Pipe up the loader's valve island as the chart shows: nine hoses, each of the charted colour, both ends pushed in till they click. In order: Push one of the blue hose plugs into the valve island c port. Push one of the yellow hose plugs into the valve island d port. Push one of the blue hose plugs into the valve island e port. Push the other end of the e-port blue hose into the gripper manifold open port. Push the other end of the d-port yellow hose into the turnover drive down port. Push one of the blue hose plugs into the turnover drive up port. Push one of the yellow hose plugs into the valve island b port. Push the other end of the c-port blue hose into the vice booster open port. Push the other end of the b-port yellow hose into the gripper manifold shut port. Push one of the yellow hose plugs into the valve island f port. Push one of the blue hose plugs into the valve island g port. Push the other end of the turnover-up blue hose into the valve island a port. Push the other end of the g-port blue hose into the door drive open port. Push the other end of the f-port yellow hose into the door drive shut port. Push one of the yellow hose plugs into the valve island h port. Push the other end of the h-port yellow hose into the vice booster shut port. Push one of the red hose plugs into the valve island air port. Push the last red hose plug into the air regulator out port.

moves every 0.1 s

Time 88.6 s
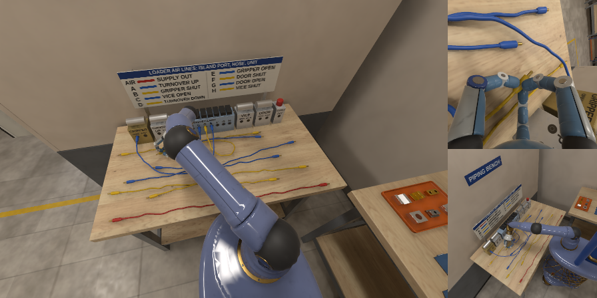C552 R423667376438572470430466563008t500486632i507504628m488508633e472587322 E488552

R503465494494507511500t500512491i496498499e507478495
R505455492491513515500i496499500m514486485
R505459493491518515500
R505467495491522514500t500514489i494497499m516485482
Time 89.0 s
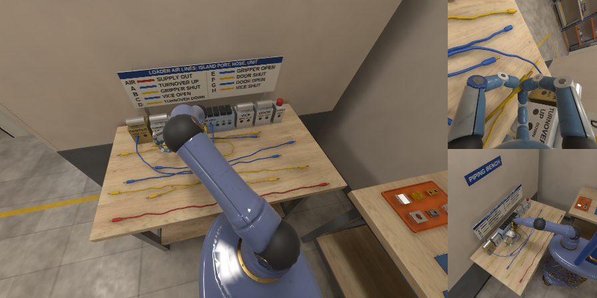C552 R424649374418554479455462581008t500486633i507504629m488508633e476574319 E488552

R505474496492524513500t500513490i496498500m516485483
R504481497494525511500t500512491i499500502m514486485
R504487499495525509500e505476479
R504491500495526506500m513486485e502479477
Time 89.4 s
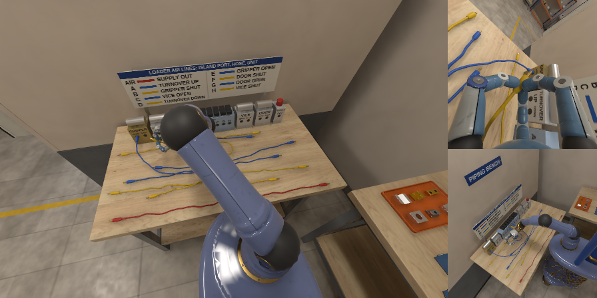C552 R425641374408540505490465593008t500486633i507504629m488508633e480562311 E488552

R504495501495527504500i500501503e501481475
R504500502495528503500t499513490i499500502m515485483e499484475
R503504505495528501500t499514488i497499501m516484481e497488476
R502508507494528500500t499515487i496498499m518484479e494492476
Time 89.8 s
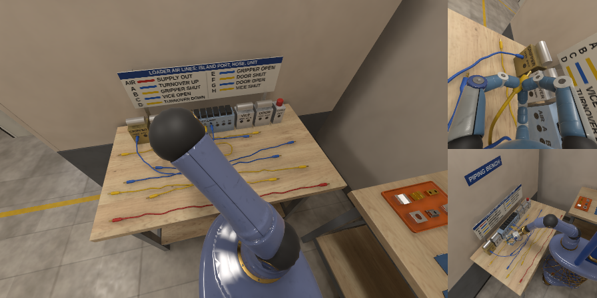C552 R427642377418537543535474590008t500486633i507504630m488508633e480555300 E488552

R502511509493528499500t499515487i496498500e491497478
R501514511491527499500t499515488i497499500m516484481e488501480
R500517514489527499500t499514488e486506484
R498522518487526498500e485511490
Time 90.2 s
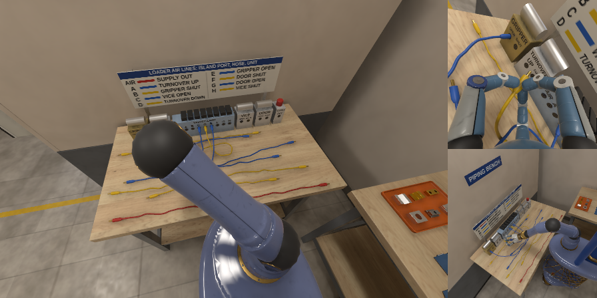C552 R429649383440547565568486572008t500486633i507504630m488508633e476555293 E488552

R497526522485524498500t499514488i498499502
R496527524485520498500
R494526525487513498500
R495519519490507498500
